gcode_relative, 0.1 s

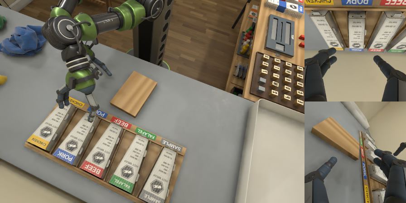R 484 181 86, 11 94 -32, 62 19 76, 90, tips 0 -54 146, 12 53 146, -12 52 147. L 675 267 161, 56 9 -82, -14 99 1, 90, tips 0 54 145, 12 -54 146, -12 -53 146. Base. Camera 722 564 676, -40 -21 -89, -59 80 7

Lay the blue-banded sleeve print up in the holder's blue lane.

M2
